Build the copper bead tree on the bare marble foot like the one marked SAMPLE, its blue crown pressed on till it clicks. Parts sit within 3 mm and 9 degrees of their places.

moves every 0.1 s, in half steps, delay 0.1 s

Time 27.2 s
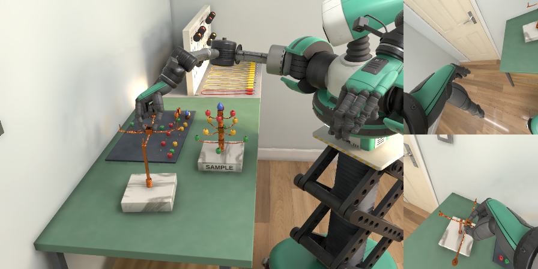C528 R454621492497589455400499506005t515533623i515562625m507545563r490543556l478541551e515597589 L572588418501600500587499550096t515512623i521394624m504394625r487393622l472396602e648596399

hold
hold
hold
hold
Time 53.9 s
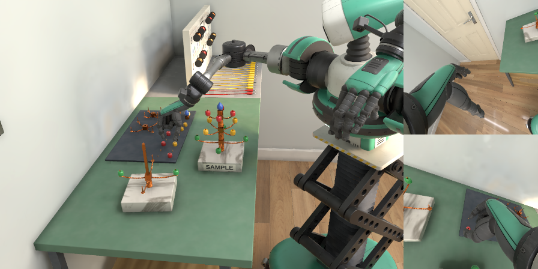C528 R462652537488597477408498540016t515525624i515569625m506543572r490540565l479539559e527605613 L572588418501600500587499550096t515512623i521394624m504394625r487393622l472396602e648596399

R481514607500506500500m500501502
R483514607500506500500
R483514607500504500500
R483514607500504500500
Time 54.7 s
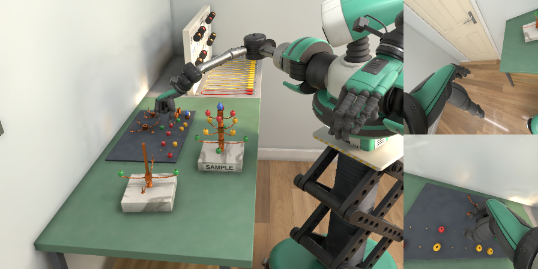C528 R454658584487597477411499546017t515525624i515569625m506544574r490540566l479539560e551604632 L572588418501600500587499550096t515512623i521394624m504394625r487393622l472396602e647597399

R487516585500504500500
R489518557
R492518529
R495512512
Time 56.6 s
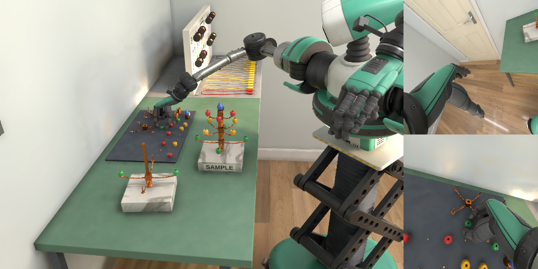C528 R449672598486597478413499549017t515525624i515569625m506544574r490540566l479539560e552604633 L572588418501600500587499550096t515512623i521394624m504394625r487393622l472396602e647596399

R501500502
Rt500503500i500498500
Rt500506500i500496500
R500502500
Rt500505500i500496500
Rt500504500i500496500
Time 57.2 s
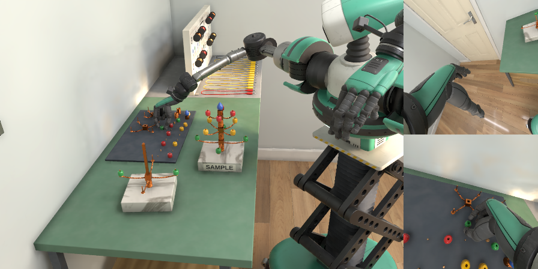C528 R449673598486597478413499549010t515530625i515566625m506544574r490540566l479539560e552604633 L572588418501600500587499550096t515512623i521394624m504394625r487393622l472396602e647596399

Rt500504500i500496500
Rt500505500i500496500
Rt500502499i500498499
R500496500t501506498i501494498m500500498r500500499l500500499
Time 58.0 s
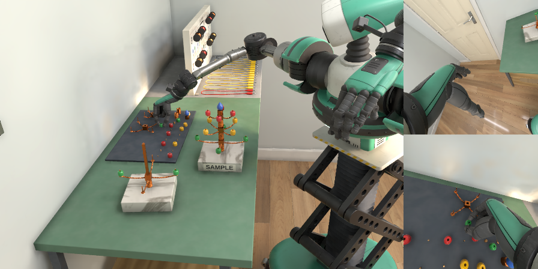C528 R449668598486597478413499549004t515534624i516562625m506544572r490540563l479539557e553604633 L572588418501600500587499550096t515512623i521394624m504394625r487393622l472396602e647596399

R502452420i501489497m500500497
R504466403m500500497r500500497l500500498
R503476393m500500497r500501497l500500498
R503478393
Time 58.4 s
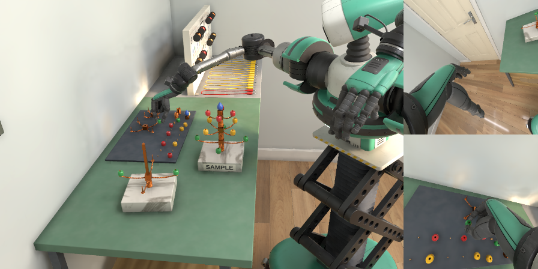C528 R450658582486597478413499549004t515534624i515561625m507544568r490540560l479540555e548604631 L572588418501600500587499550096t515512623i521394624m504394625r487393622l472396602e647596399

R505480393m500500497r500501498l500501498
R505478393502498499500
R505478393e440496449
R503478393t502511497m500501498r500501499l500501499
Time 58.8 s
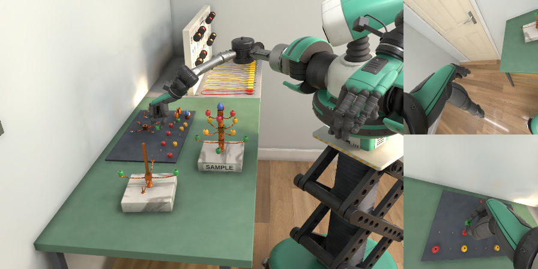C528 R451653559487597478413499549004t515534624i515561625m507544565r490541558l479541552e536605622 L572588418501600500587499550096t515512623i521394624m504394625r487393622l472396602e647596399

R503476393
R503478395
R503478395m500500499r499501499
R505480395
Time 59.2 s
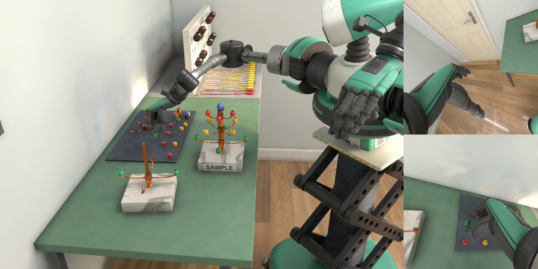C528 R452649536487597479412499548004t515534624i515561625m507545563r490542557l478542551e523604608 L572588418501600500587499550096t515512623i521394624m504394625r487393622l472396602e647596399

R505482401
R503488416
R502500443
R501510468
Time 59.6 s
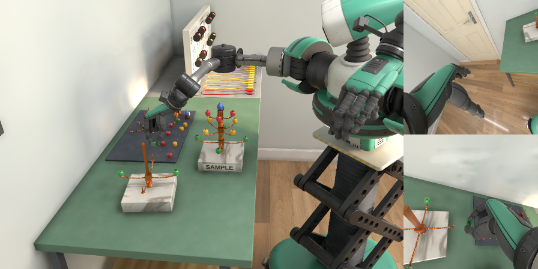C528 R452645515487597479413499548004t515534624i515561625m507545563r490542556l478542551e515603591 L572588418501600500587499550096t515512623i521394624m504394625r487393622l472396602e647596399

R501510487
hold
R501500502
hold
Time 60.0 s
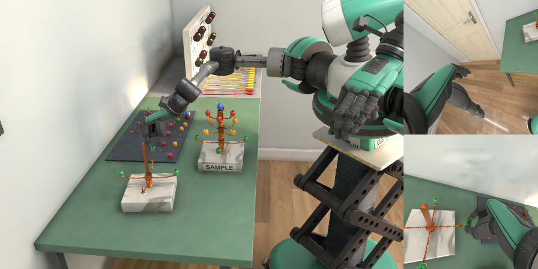C528 R453647510487597479413499548004t515534624i515561625m507545563r490542556l478542551e514603588 L572588418501600500587499550096t515512623i521394624m504394625r487393622l472396602e647596399

hold
R494500487
R490502478
R493504481
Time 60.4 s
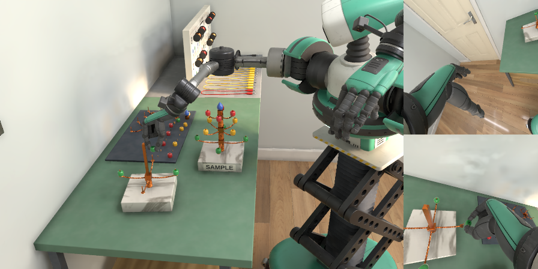C528 R452647509487597478412499548004t515534624i515561625m507545563r490542556l478542551e513603587 L572588418501600500587499550096t515512623i521394624m504394625r487393622l472396602e647596399

R496506495
R500506500
R501504502
R500506500
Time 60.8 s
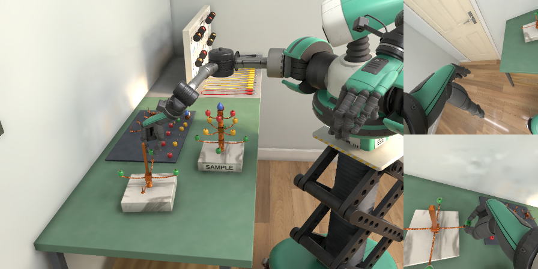C528 R451648507487597479412499548004t515534624i515561625m507545563r490542556l478542551e513604584 L572588418501600500587499550096t515512623i521394624m504394625r487393622l472396602e647596399

R500508500
R500508500
R500506500
R500504500
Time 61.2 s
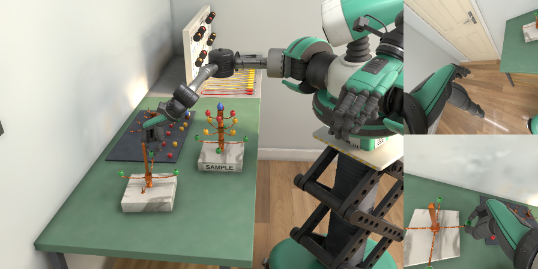C528 R451650507487597478412499548004t515534624i515561625m507545563r490542556l478542551e513605584 L572588418501600500587499550096t515512623i521394624m504394625r487393622l472396602e647596399

R502502499
hold
hold
hold
R501506502
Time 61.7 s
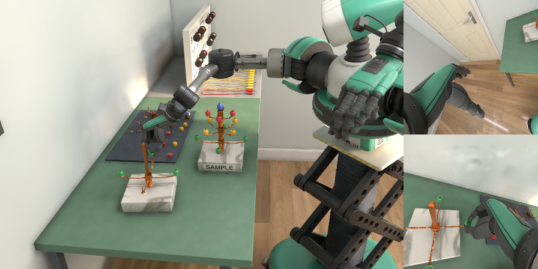C528 R451650507487597478412499548004t515534624i515561625m507545563r490542556l478542551e513605584 L572588418501600500587499550096t515512623i521394624m504394625r487393622l472396602e647596399

R501512502
R500514500
R500510500
hold
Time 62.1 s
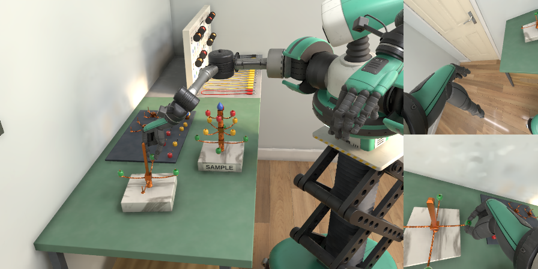C528 R451653507487597479412499548004t515534624i515561625m507545563r490542556l478542551e513606584 L572588418501600500587499550096t515512623i521394624m504394625r487393622l472396602e647596399

R500500500
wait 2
R500500500t502508498i501492498
R500502500t500503499i500497499
Rt500499500i500501500
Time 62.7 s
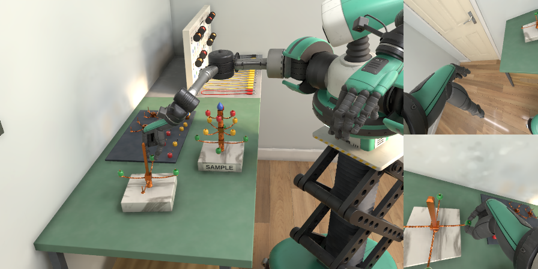C528 R451653507487597478412499548004t515534624i515562625m507545563r490542556l478542551e513606584 L572588418501600500587499550096t515512623i521394624m504394625r487393622l472396602e647596399

R502496501t500499500i500501500
R504480505t500498500i500502500
R506464513t500498500i500502500e504480513
R511464538500498500500t500493500i500505500m500500502r500499501l500499501
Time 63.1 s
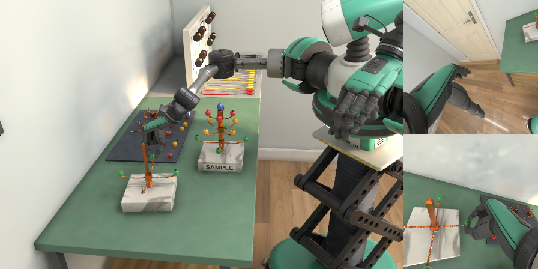C528 R451652507487597478412499548007t515532625i515564626m507545563r490542556l478542551e513605585 L572588418501600500587499550096t515512623i521394624m504394625r487393622l472396602e647596399

R514474569t500493500r500497503l500498504
R516492591500496500500m500498507r500499506l500499503
R514504600500496500500m500498508r500499505l501498503
R515512602499494498500m499499508l501498503
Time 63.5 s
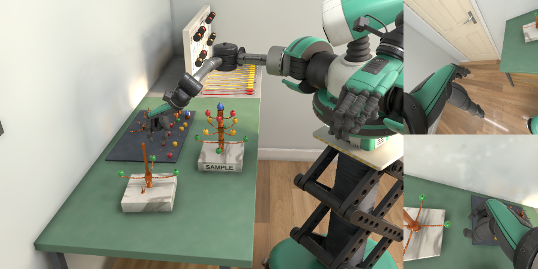C528 R454647523487597478411498546016t515525625i515569626m507544567r490540561l478540555e518603598 L572588418501600500587499550096t515512623i521394624m504394625r487393622l472396602e647596399

R515514602499494498500r500500502l501499503
R515514604500496500500r500500502
R515514604500496500500m500500501r500500502l501500502
R515514604500496500500r500500502
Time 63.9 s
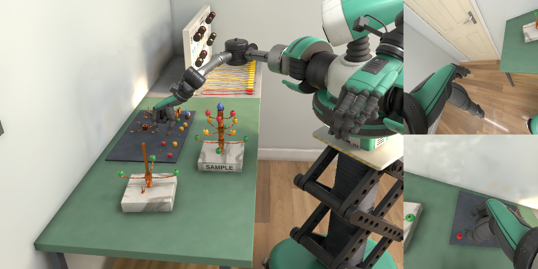C528 R457650543488597477410499544016t515525624i515569626m506543573r490540563l478539557e530604616 L572588418501600500587499550096t515512623i521394624m504394625r487393622l472396602e647596399

R515514602500494500500r500500502l500500501
R515514602l500501501
R515514604500496500500
R515514604500494500500e577502538
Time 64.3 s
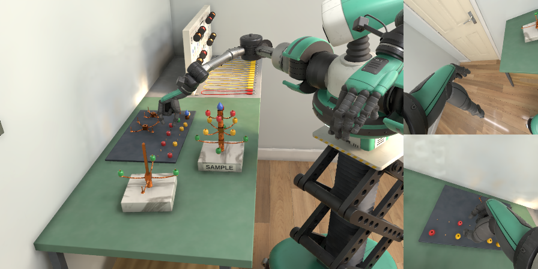C528 R460653568488597477408499540016t515525624i515569626m506543574r490540566l479539559e546604630 L572588418501600500587499550096t515512623i521394624m504394625r487393622l472396602e647596399

R515514604e573504529
R513514602500496500500e569502524
R515514602500494500500e563498517
R515512602500494500500e560498514
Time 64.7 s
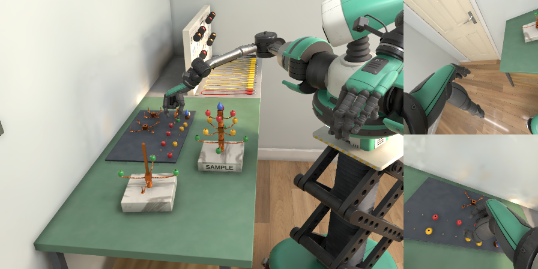C528 R463657591489597476407499536016t515525624i515569626m506543574r490540566l479539560e563604637 L572588418501600500587499550096t515512623i521394624m504394625r487393622l472396602e647596399

R515514602500496500500e553498510
R514514594500496500500e543496506
R510514578e530500504
R507516552
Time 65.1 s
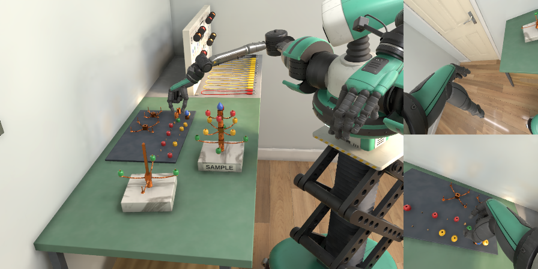C528 R466660612490597476406499533016t515525624i515569626m506543574r490540566l479539560e574603640 L572588418501600500587499550096t515512623i521394624m504394625r487393622l472396602e647596399

R504518528
R501514510
R499504502
hold
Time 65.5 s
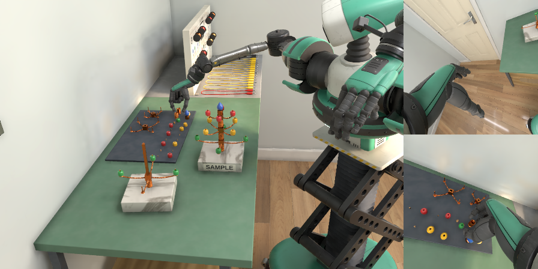C528 R467663617490597476406499533016t515525624i515569626m506543574r490540566l479539560e577604640 L572588418501600500587499550096t515512623i521394624m504394625r487393622l472396602e647596399

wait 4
R501498498
R501498498500498500500
R500500500
hold
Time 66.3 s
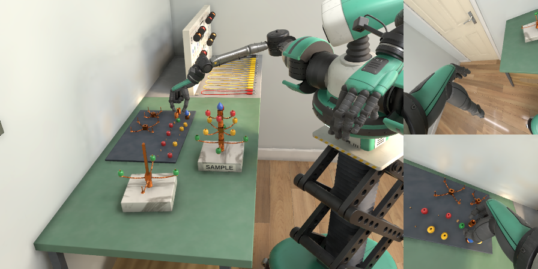C528 R467663617491597476405499532016t515525625i515569626m506543574r490540566l479539560e577604640 L572588418501600500587499550096t515512623i521394624m504394625r487393622l472396602e647596399

hold
R497512497
R496524495
R494534493
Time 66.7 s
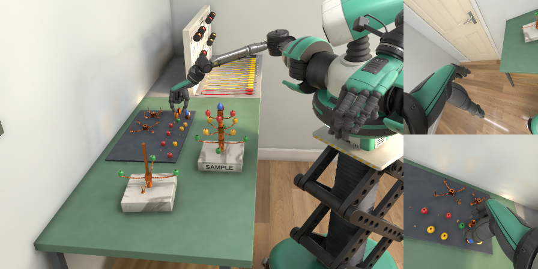C528 R467663617490597476405499532016t515525624i515569626m506543574r490540566l479539560e576603640 L572588418501600500587499550096t515512623i521394624m504394625r487393622l472396602e647596399

R493536491500502500500
R495530491
R498522494
hold
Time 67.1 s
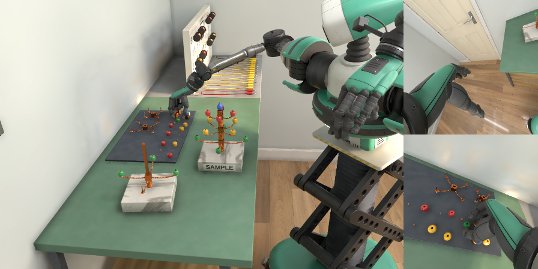C528 R465670615491597476405499533016t515525624i515569626m506543574r490540566l479539560e573603639 L572588418501600500587499550096t515512623i521394624m504394625r487393622l472396602e647596399

hold
R500500500
R500500500
Rt500503500i499496500
R500500500t500506500i500494500
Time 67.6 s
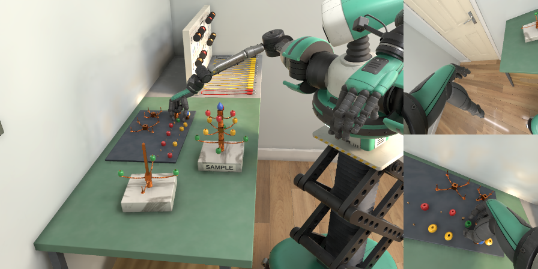C528 R465672615491597476406499533016t515525625i515569626m506543574r490540566l479539560e572603639 L572588418501600500587499550096t515512623i521394624m504394625r487393622l472396602e647596399

Ri500494500
Rt500505500i500493500
R500500500t500504500i500494500
Rt500505500i501493500
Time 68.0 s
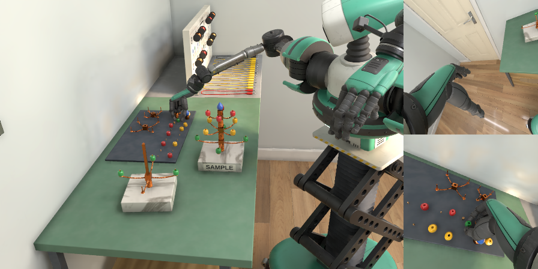C528 R465673615491597476406499533006t515531625i515562626m506543574r490540566l479539560e572603639 L572588418501600500587499550096t515512623i521394624m504394625r487393622l472396602e647596399

Rt501503499i501496499
Rt501507498i502492497m500500499r500501498l500500499
R500498500t501511496i502489495m500500497r500500497l501500497
R500480500t501512496i501489496r500500497e509506502
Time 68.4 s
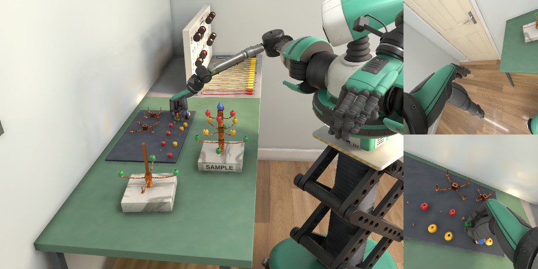C528 R465673615491597476406499533005t515531625i516559626m506543573r490540565l478539559e572603639 L572588418501600500587499550096t515512623i521394624m504394625r487393622l472396602e647596399

R501458496t501513496i501488496m500500497r500500497l501501497
R501444475500502500500m500500497r500500497
R502442448499506498500m500500497r500500497l500500498
R500452421499508498500t501512497m500500497r500500497l500500498
